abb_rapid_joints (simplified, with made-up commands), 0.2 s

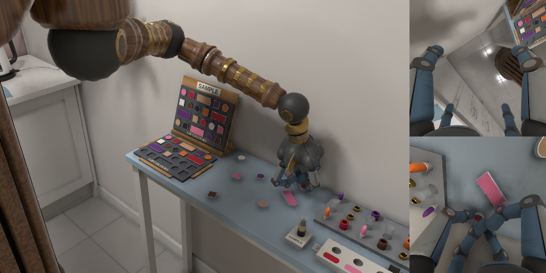R joints -21 78 113 112 125 64 33, 554 -572 23, 20 -20 -96, 71 71 0, 25, tips 0 -22 178, 34 0 132, 0 23 179, 17 0 149. L joints 54 99 -87 110 -80 90 -34, 642 257 329, 0 0 -100, 0 -100 0, 195, tips 0 110 179, 110 0 179, 0 -110 179, -110 0 179. Torso joints 417. Base. Camera -353 -693 709, 76 39 -52, 46 -89 0
T_ROB_R: MoveAbsJ [-20.8,78.0,113.1,112.1,125.1,64.5,33.1], v10, fine, tool0;
T_ROB_R: g_MoveTo 24.9;
T_ROB_R: Set_thumb [0.0,-21.9,178.4];
T_ROB_R: Set_index [34.3,0.2,132.1];
T_ROB_R: Set_middle [0.0,22.6,179.0];
T_ROB_R: Set_ring [17.2,0.0,149.2];
T_ROB_L: MoveAbsJ [54.4,99.5,-86.9,110.0,-80.1,89.5,-34.2], v10, fine, tool0;
T_ROB_L: g_MoveTo 195.4;
T_ROB_L: Set_thumb [0.0,109.8,178.8];
T_ROB_L: Set_index [109.9,0.0,178.8];
T_ROB_L: Set_middle [0.0,-109.9,178.8];
T_ROB_L: Set_ring [-109.8,0.0,178.8];
Set_torso [416.6];
Set_base [0.0,0.0,0.0];

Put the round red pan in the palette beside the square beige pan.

T_ROB_R: MoveAbsJ [-20.8,78.0,113.1,112.2,125.1,64.5,33.0], v10, fine, tool0;
T_ROB_R: g_MoveTo 23.0;
T_ROB_R: Set_thumb [0.0,-18.9,177.9];
T_ROB_R: Set_index [34.7,0.2,132.2];
T_ROB_R: Set_middle [0.0,20.6,178.5];
T_ROB_R: Set_ring [17.1,0.0,149.3];
Set_base [0.0,0.1,0.0];
